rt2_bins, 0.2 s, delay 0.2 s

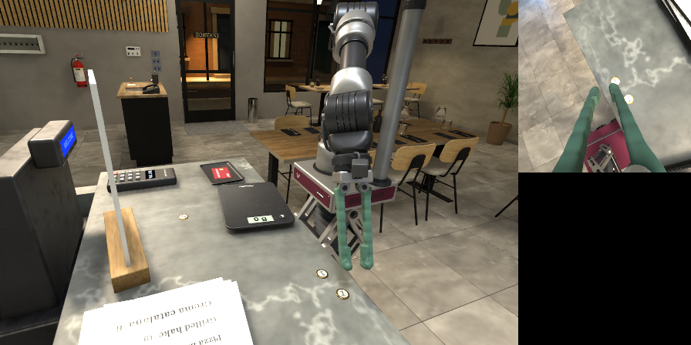R 390 560 55, 9 43 -90, 96 -29 -4, 19. Camera 704 873 400, -34 -85 -41, -93 36 3

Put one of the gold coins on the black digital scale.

0 130 129 126 128 128 128 205
